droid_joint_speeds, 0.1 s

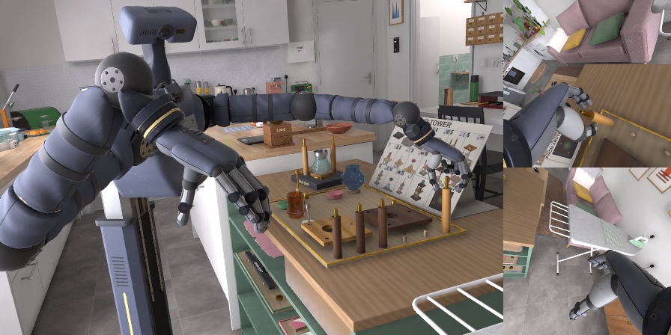R joints -19 70 61 116 81 -98 8, 374 -500 299, 0 0 -100, 100 0 0, 96, tips 15 -12 123, 21 106 124, 4 106 125, -13 107 122, -28 104 102. L joints 88 14 -95 42 77 -50 26, 780 136 139, 0 0 -100, -99 13 0, 37, tips 14 -21 124, 24 -73 125, 6 -73 125, -10 -40 66, -22 -40 59. Torso joints 674. Base. Camera 564 -992 496, -27 93 -24, 96 25 -9

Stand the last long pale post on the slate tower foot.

[0.00, 0.00, -0.01, 0.00, 0.00, 0.00, 0.01, 0.00, 0.000, 0.000, 0.000, 0.000, 0.000, 0.000, 0.000, 0.000, 0.000, 0.000, 0.000, 0.000, 0.000, 0.000, 0.000, -0.09, -0.03, 0.02, -0.08, -0.03, 0.07, -0.03, 0.62, 0.000, 0.000, 0.000, 0.000, 0.000, 0.000, 0.000, 0.000, 0.000, 0.000, 0.000, 0.000, 0.000, 0.000, 0.000, 0.000, 0.000, 0.000, 0.00]
